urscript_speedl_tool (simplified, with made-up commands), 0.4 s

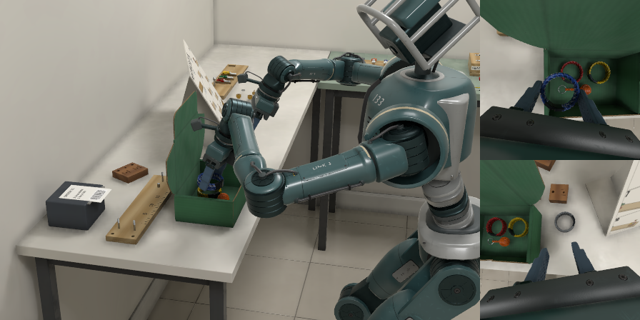R 19 802 1961, -46 89 -1, -1 0 100, 43. L -75 822 1689, -33 93 15, 43 0 90, 66. Base. Camera 1739, 0 41 91, 100 0 0

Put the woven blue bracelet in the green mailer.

right: speedl(in_tool([0.000, 0.000, 0.000, 0.00, 0.00, 0.00]), a=5)
right: rq_move(154)
left: speedl(in_tool([0.058, 0.160, 0.094, 0.05, 0.04, -0.15]), a=5)
left: rq_move(115)
set_base([0.000, 0.000, 0.000])
